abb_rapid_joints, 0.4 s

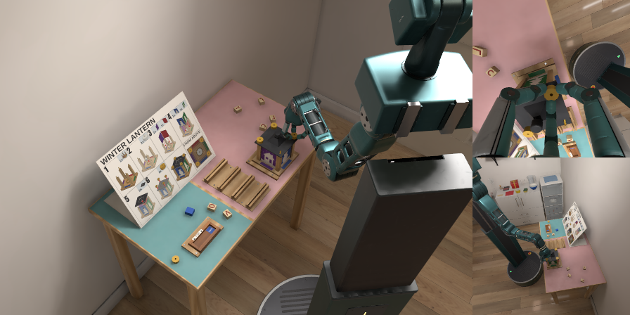R joints -13 13 85 -12 -60 -162, 518 77 142, 0 -1 -100, -100 5 0, 20, tips 0 -17 152, 15 9 152, -17 10 151. Torso joints 840. Base. Camera -639 432 1469, 62 -7 -78, -10 -99 1
MoveAbsJ [-12.8,13.4,84.7,-12.3,-59.7,-162.0], vmax, fine, tool0;
g_MoveTo 19.5;
Set_thumb [0.0,-17.5,151.8];
Set_index [15.3,8.8,151.9];
Set_middle [-16.5,9.5,151.2];
Set_torso [840.2];
Set_base [0.0,0.0,0.0];

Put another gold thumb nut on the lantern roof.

MoveAbsJ [-12.7,13.3,84.0,-14.0,-59.5,-157.8], vmax, fine, tool0;
g_MoveTo 4.7;
Set_thumb [0.0,-5.4,146.5];
Set_index [-0.2,0.1,143.6];
Set_middle [-2.6,-0.4,143.3];
Set_base [0.2,0.0,0.0];
